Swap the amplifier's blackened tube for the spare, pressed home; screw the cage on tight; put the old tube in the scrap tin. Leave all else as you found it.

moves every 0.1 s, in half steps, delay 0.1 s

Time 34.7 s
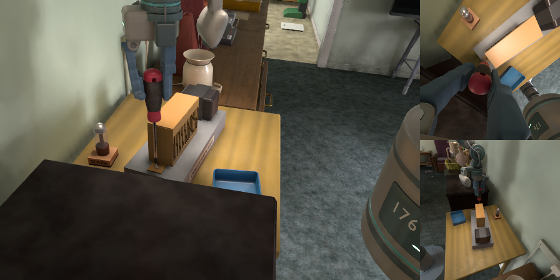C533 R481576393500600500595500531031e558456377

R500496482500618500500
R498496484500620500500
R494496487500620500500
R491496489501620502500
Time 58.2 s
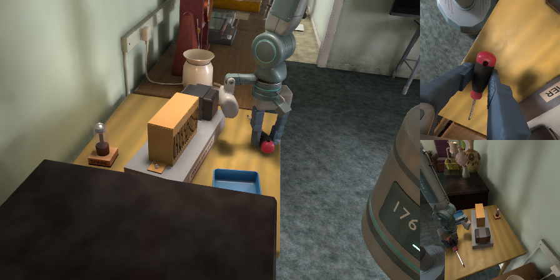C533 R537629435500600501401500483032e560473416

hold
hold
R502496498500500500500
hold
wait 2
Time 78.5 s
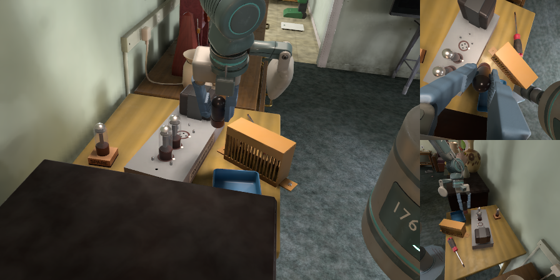C533 R513592402505592539599500488027e562452372

R547560452526488497500
R539552462522490500500
R528538472514492501500
R519522483508496500500
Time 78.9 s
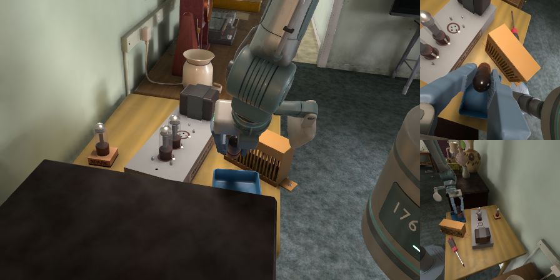C533 R521605393502583555600500496027e552460360

R512508492504498500500
hold
R502498500
hold
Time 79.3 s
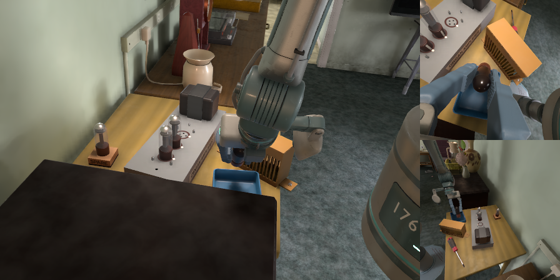C533 R523607391501582557600500497027e549463357

R502500500
R504504498500500498500
R504514496500500494500
R504526496500500494500
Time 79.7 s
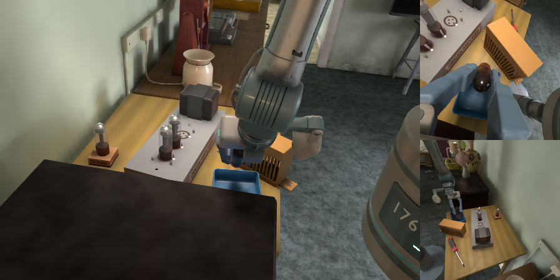C533 R523608391503582557600499497027e549464357

R504538496500500494509
R504540498500500496500
R502536498
R502526496494500500500
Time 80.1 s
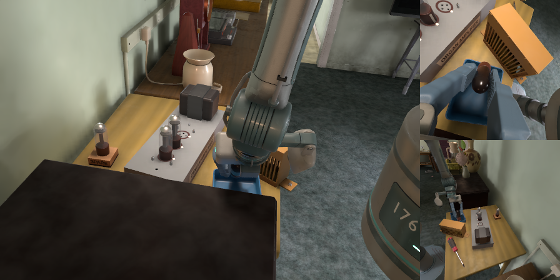C533 R523616391506581558600495497028e543470356

R504518494488500500500
R502510490480500502500
R502508488474502502500
R504508486472502500500
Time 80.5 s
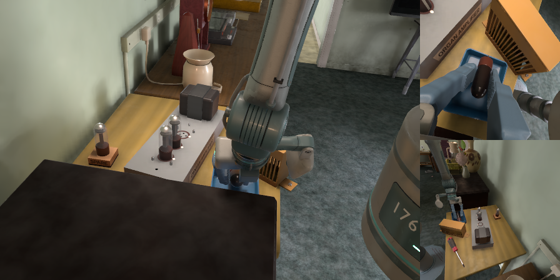C533 R523620389506587550600495497028e542472358

R504508486472502500500
R504506486472502502500
R502506486472502502500
R502506486472502500500
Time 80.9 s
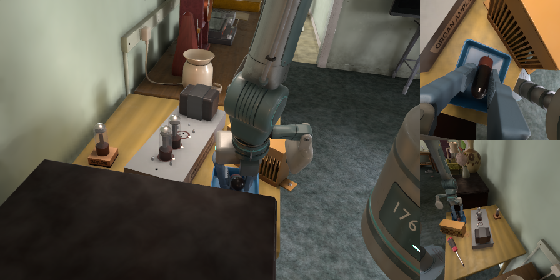C533 R524622386506595531600495497028e544469365

R504506486472500500500
R504510486472500500500
R506512486472502500500
R504516486474502500500
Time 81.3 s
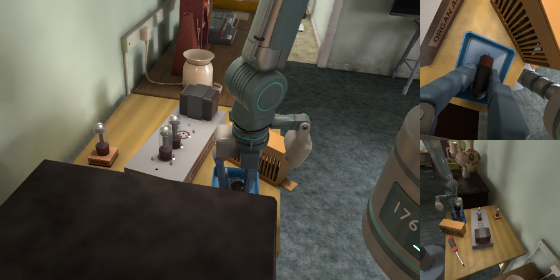C533 R523623384505599513600495498029e546467372

R504514488478502500500
R504514488486500500500
R506518486492500498500
R506518488
